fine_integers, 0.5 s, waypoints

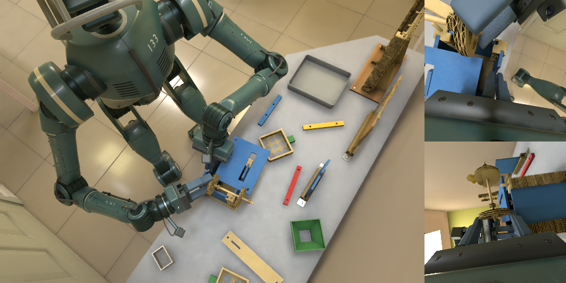R 451 -44 181, 19 98 -10, 9 -12 -99, 61. L 397 -7 122, 17 -39 -91, -91 -41 0, 5. Base. Camera 678 -85 1045, -34 14 -93, 62 78 -11
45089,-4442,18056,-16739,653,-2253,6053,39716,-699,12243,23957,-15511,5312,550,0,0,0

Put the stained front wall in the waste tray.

45088,-4429,16489,-17015,720,-2122,5436,39864,-644,13713,23977,-15522,5251,528,-17,22,1
